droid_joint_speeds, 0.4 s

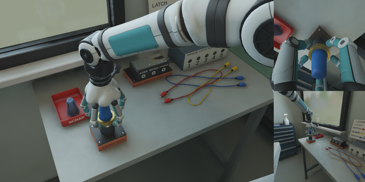R joints -38 25 97 0 59 -138, 493 341 108, 0 0 -100, -100 7 0, 66, tips 0 -41 147, 39 -13 147, 24 33 147, -24 33 147, -39 -13 147. Torso joints 625. Base. Camera -30 404 702, 69 -22 -69, -31 -95 0

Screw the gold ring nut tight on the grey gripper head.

[0.00, 0.00, 0.00, 0.00, 0.01, 0.09, 0.74, 0.000, 0.021, 0.000, -0.020, 0.007, 0.000, -0.012, -0.019, 0.000, 0.010, -0.014, 0.000, 0.019, 0.008, 0.000, 0.000, 0.000, 0.000, 0.000]
